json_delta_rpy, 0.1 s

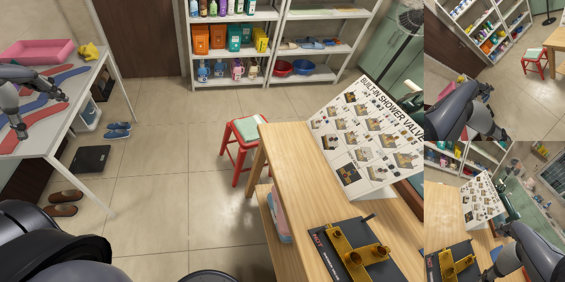R 403 -368 328, 0 0 -100, 94 -34 0, 96, tips 15 -12 123, 21 106 124, 4 106 125, -13 107 122, -28 104 102. L 292 465 426, 0 0 -100, -98 -18 0, 96, tips 15 12 123, 21 -106 124, 4 -106 125, -13 -107 122, -28 -104 102. Base. Head 20 50. Camera 123 26 705, 60 22 -77, 34 -94 0

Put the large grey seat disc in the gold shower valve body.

{"base": {"forward": 0.0, "left": 0.0, "turn_left": -3.6}}
